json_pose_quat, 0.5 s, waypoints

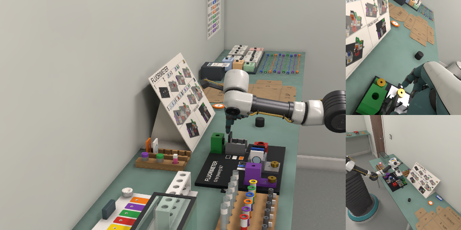R 459 -548 95, 9 -12 -99, -38 -92 8, 33, tips 15 14 124, 15 79 125, 6 43 74, -10 41 63, -22 40 58. Base. Camera 743 923 670, -6 -94 -34, -100 7 -3
{"arm": {"position": [0.459, -0.548, 0.095], "rotation": [0.050, 0.979, -0.191, 0.056], "gripper": 0.033, "thumb": [0.015, 0.014, 0.124], "index": [0.015, 0.079, 0.125], "middle": [0.006, 0.043, 0.074], "ring": [-0.010, 0.041, 0.063], "little": [-0.022, 0.040, 0.058]}, "base": [0.000, 0.000, 0.000]}

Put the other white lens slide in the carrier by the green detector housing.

{"arm": {"position": [0.456, -0.546, 0.099], "rotation": [0.051, 0.979, -0.191, 0.057], "thumb": [0.015, 0.013, 0.124], "index": [0.015, 0.080, 0.125], "middle": [0.006, 0.044, 0.074], "ring": [-0.010, 0.041, 0.065], "little": [-0.021, 0.040, 0.059]}, "base": [0.014, -0.022, 0.062]}
